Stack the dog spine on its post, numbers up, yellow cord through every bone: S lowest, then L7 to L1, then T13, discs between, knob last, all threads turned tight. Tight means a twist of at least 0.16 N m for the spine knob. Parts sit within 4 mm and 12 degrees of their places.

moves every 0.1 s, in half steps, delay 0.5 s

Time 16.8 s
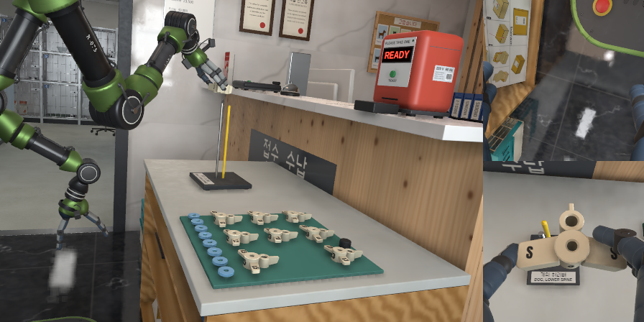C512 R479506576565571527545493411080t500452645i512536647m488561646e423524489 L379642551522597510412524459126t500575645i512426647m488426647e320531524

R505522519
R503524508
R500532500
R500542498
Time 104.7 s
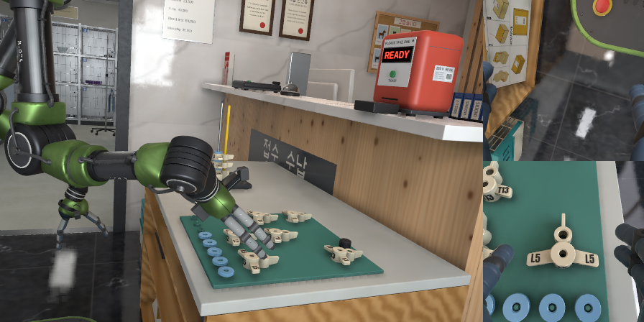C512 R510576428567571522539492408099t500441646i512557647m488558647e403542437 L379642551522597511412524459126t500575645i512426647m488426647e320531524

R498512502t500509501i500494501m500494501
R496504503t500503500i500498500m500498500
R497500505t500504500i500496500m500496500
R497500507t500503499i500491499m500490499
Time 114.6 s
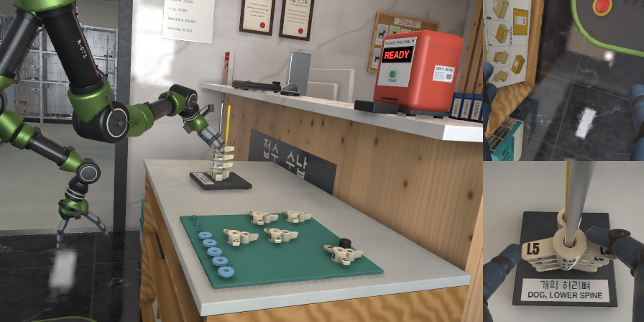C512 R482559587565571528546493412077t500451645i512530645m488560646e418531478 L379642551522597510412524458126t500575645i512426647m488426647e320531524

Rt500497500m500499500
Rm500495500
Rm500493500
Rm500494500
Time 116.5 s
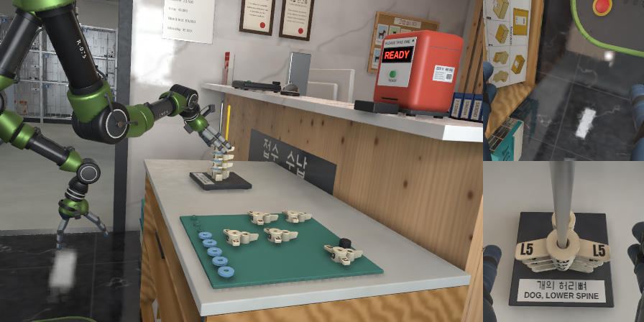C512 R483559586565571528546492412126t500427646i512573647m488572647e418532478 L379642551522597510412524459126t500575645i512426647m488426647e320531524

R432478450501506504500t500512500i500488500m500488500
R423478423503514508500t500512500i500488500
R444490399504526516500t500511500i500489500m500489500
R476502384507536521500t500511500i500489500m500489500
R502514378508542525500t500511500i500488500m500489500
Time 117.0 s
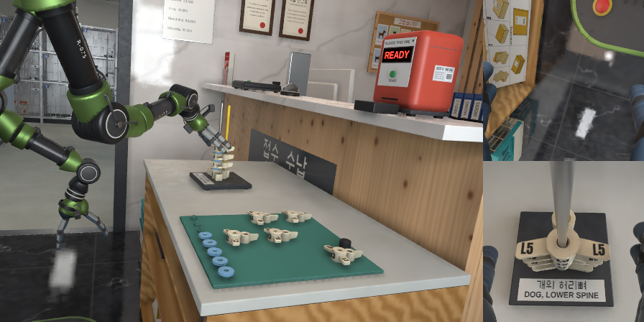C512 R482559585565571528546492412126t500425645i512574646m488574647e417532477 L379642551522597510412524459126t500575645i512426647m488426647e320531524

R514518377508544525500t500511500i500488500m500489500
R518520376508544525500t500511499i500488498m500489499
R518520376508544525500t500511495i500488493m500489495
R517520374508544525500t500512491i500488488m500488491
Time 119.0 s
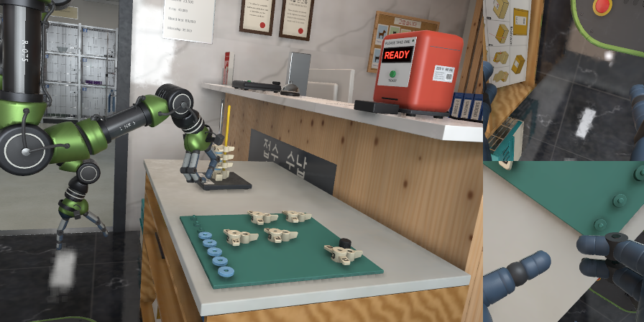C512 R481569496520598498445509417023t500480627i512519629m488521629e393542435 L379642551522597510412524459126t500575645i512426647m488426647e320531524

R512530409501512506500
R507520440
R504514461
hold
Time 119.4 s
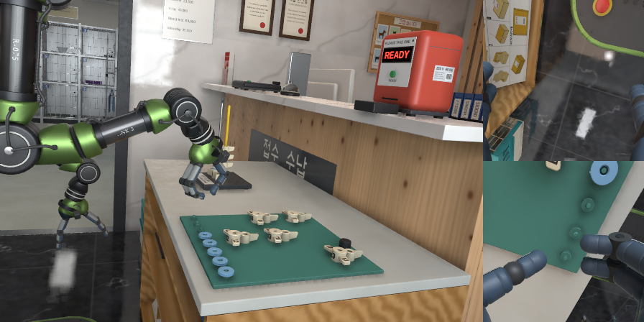C512 R484573475505600499426503433029t500477629i512523630m488522630e390542436 L379642551522597510412524459126t500575645i512426647m488426647e320531524

hold
hold
hold
hold
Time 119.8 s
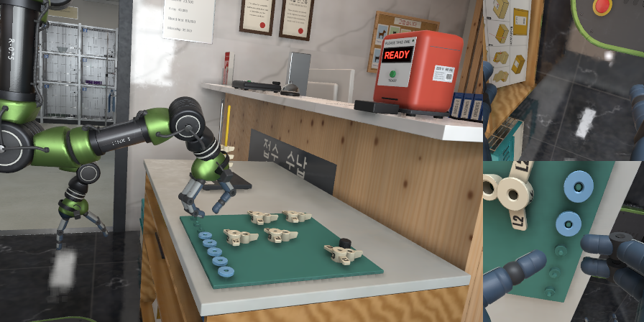C512 R486578459500600501420500440029t500476629i512523631m488522630e389542438 L379642551522597510412524459126t500575645i512426647m488426647e320531524

hold
hold
R500500502
hold
hold
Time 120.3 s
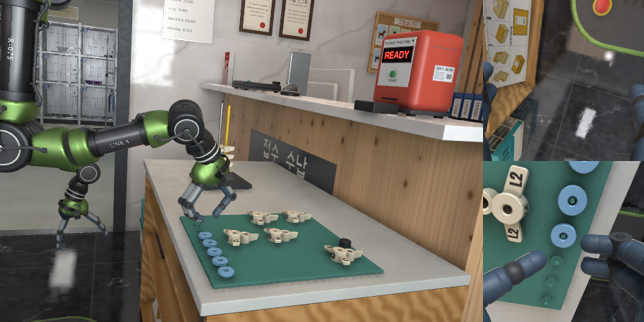C512 R486579456500600500420500440029t500476629i512523631m488522630e388541438 L379642551522597510412524459126t500575645i512426647m488426647e320531524

hold
R498518500
R498536500
R498550500
R498550500
R498542500
R498530500
hold
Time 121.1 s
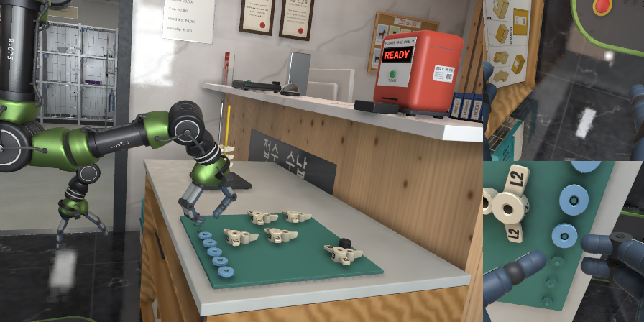C512 R487581457500600500420500440029t500476629i512523631m488522630e388541438 L379642551522597510412524459126t500575645i512426647m488426647e320531524

hold
R500502500
Rt500504500i500496500m500496500
Ri500495500m500495500
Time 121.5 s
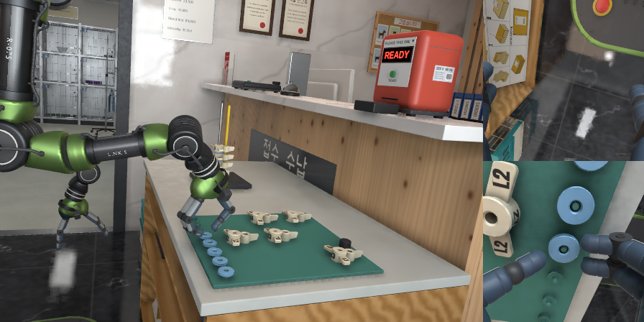C512 R486588457500600500420500440029t500476629i512523631m488522630e387541438 L379642551522597510412524459126t500575645i512426647m488426647e320531524

Rt500504500
Rt500504500i500495500m500495500
Rt500504500i500495500m500495500
Rt500500501i500499500m500499500
Rt500501499i500498499m500499499 L500500500
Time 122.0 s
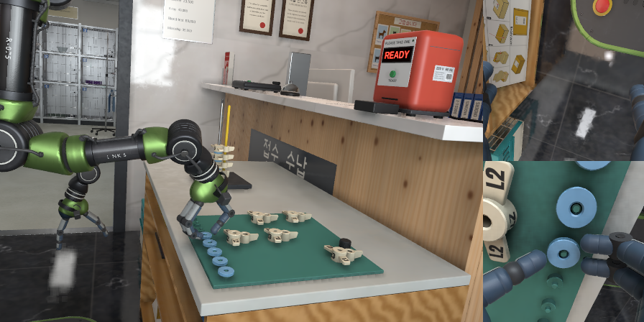C512 R486590457500600500420500440028t500477629i512522631m488522630e387541438 L379642551522597510412524459126t500575645i512426647m488426647e320531524

Rt500502498i500498498m500498498
hold
Rt500503499i500497499m500497499
hold
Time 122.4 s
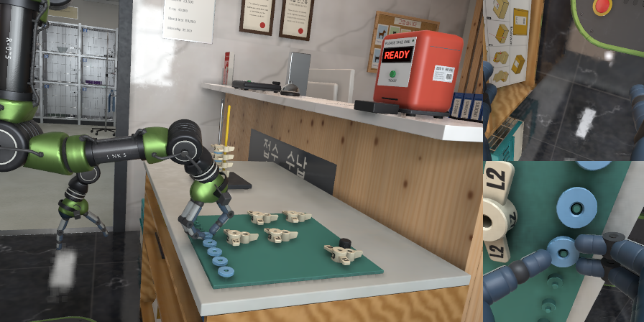C512 R486590457500600500420500440019t500481629i512518631m488518631e387541438 L379642551522597511412524459126t500575645i512426647m488426647e320531524

hold
R500488500
R500472500
R501442506500498500500
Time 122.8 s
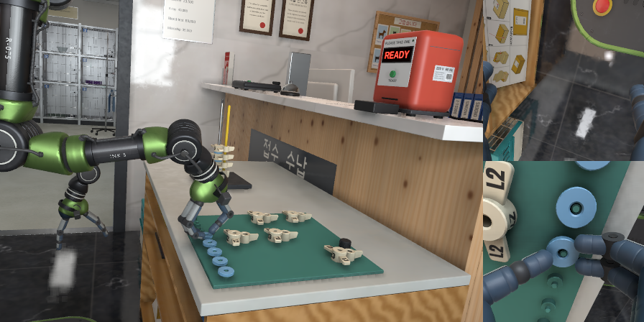C512 R486590457500600500420500440018t500482628i512518631m488517630e387541438 L379642551522597511412524459126t500575645i512426647m488426647e320531524

R499420518500494500500
R497408549500486500500
R496408578500476498500
R496412604500468498500
R497418616500464498500
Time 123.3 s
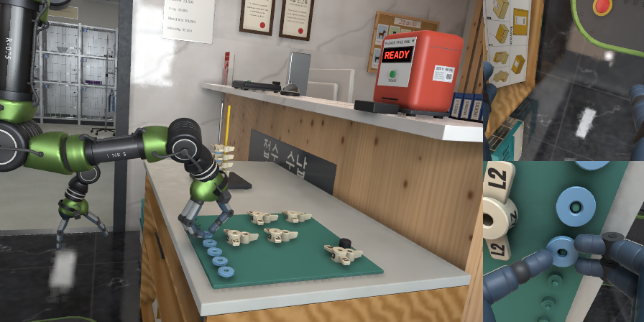C512 R486588457500600500420500440018t500482629i512517631m488517631e387541438 L379642551522597511412524459126t500575645i512426647m488426647e320531524

R496422622500464498500
R497424624502462498500
R495426624502462498500
R495426624502462498500
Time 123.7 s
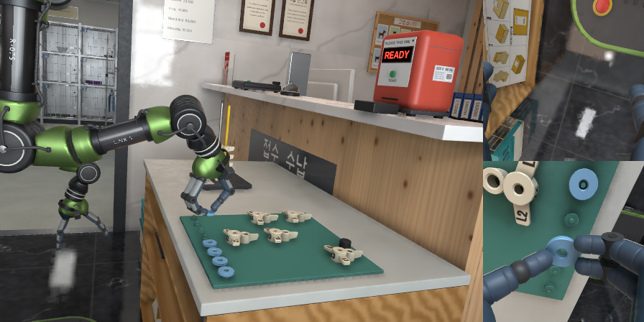C512 R486575463501600500424501435018t500482629i512517631m488517631e390542438 L379642551522597511412524459126t500575645i512426647m488426647e320531524

R495426624502462498500
R497426624501462496500
R497424624501462496500
R497424624501462496500
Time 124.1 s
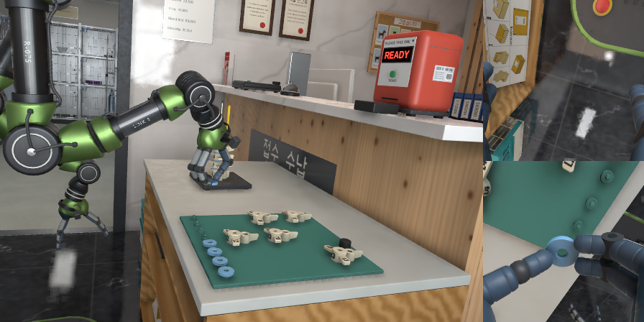C512 R486562481503600500438501421018t500482629i512517631m488517631e400542439 L379642551522597511412524459126t500575645i512426647m488426647e320531524

R495424624502462498500
R495424624502462498500
R494424622502462498500
R494424622502462498500
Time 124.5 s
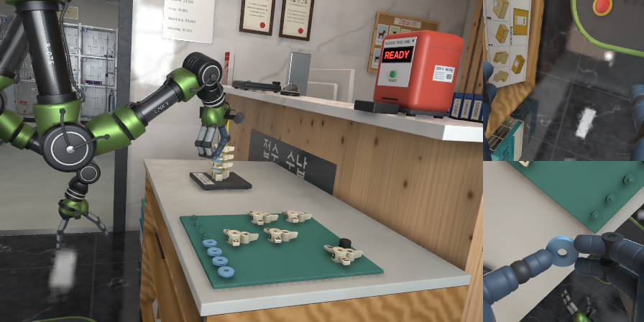C512 R485551501504600501456502410018t500482629i512517631m488517631e413541447 L379642551522597511412524459126t500575645i512426647m488426647e320531524

R494424622501462496500
R494424622501462496500
R495426624501464496500
R495432626502464498500
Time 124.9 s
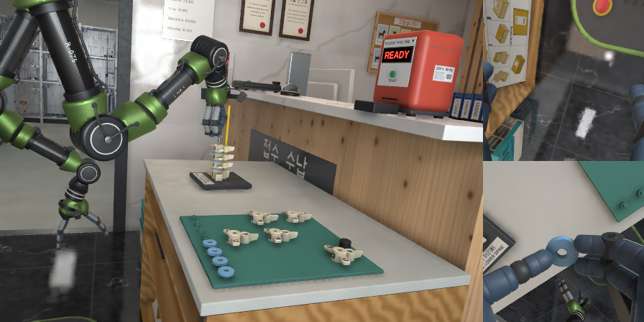C512 R485540519506600501474503404018t500482629i512517631m488517631e425536460 L379642551522597510412524459126t500575645i512426647m488426647e320531524

R496440630502466498500
R496450634502466498500
R494460636502470498500
R496470630502472498500
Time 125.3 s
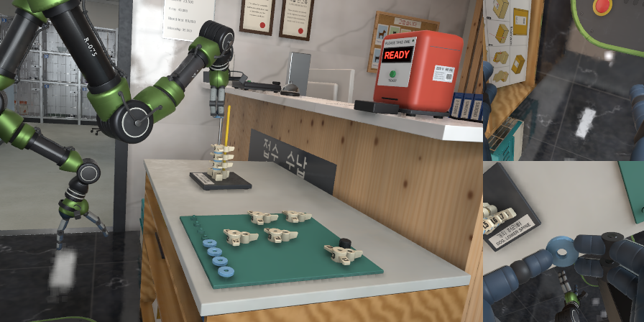C512 R485529539507600503495503400018t500482629i512517631m488517631e434528475 L379642551522597510412524459126t500575645i512426647m488426647e320531524

R495482610504478497500
R495490584504484497500
R498496555504490497500
R499496533502494498500t500504498
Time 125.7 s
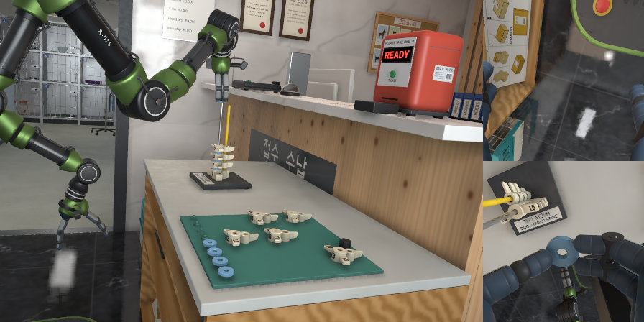C512 R484517563508600504517503401018t500482629i512517631m488517631e440516490 L379642551522597510412524459126t500575645i512426647m488426647e320531524

R500498514
hold
hold
R498498498502500500500
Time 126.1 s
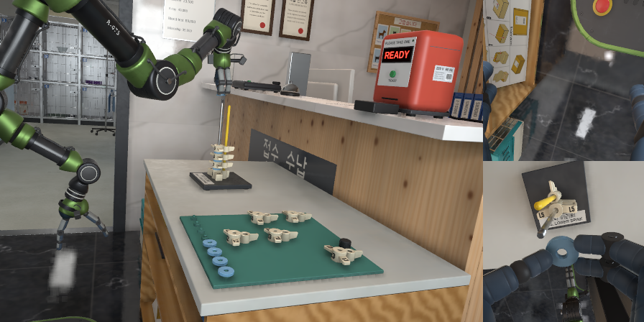C512 R484514580508600505529503404018t500482629i512517631m488517631e442504501 L379642551522597510412524459126t500575645i512426647m488426647e320531524

hold
hold
R504508497
R510518498
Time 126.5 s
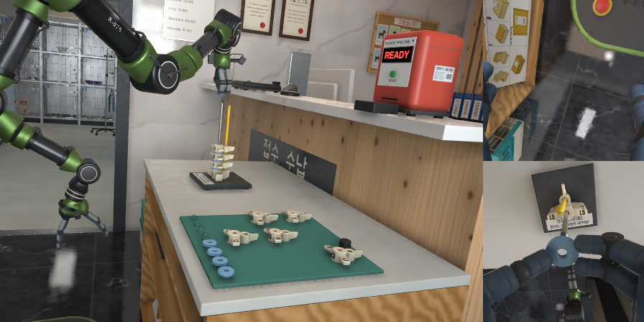C512 R483514586509599506532503405018t500482629i512517631m488517631e442501504 L379642551522597510412524459126t500575645i512426647m488426647e320531524

R510524497
R506526497
R502528498504500497500
R497534496505498493500
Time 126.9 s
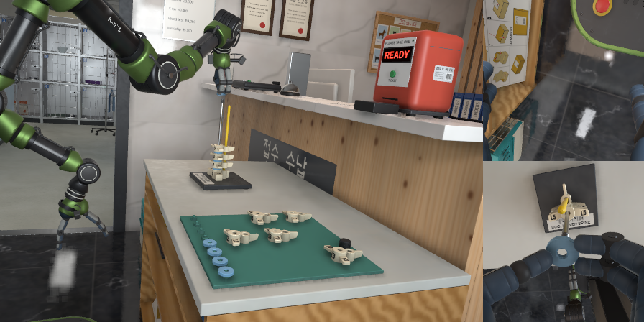C512 R483514586509599507533504406018t500482629i512517631m488517631e442501503 L379642551522597510412524458126t500575645i512426647m488426647e320531524

R497540496510498488500
R497542496514498484500
R497544494517498481500
R497544494519498479500
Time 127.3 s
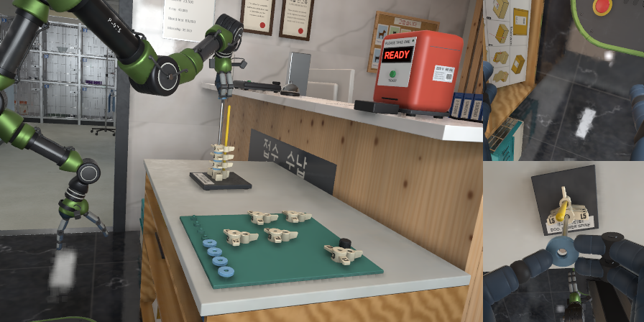C512 R485518586509599507533504406018t500482629i512517631m488517631e442502503 L379642551522597510412524459126t500575645i512426647m488426647e320531524

R497546496519498479500
R497550496519498479500
R497564496514498484500
R497582496510498488500
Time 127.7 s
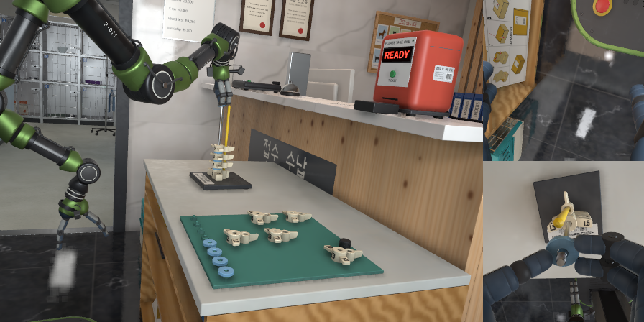C512 R485524587515598512534507406018t500482629i512517631m488517631e440508499 L379642551522597510412524459126t500575645i512426647m488426647e320531524

R498600498
R498610498t500503498m500498499
R498600498i500498499
R498580498t500502499
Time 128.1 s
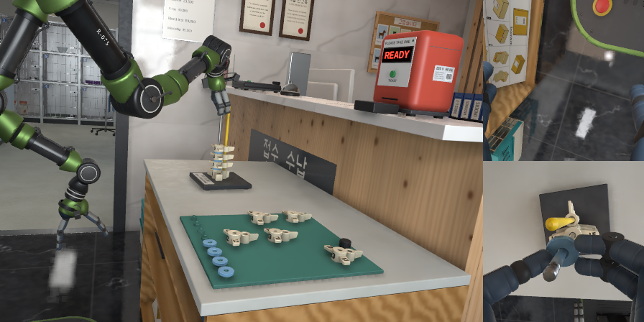C512 R485532586525594522536512408018t500482629i512517631m488517631e435517493 L379642551522597510412524459126t500575645i512426647m488426647e320531524

R500552498
R499534496i500498499m500499500
Rt500501500i500499500
Rt500499500i500501500m500501500
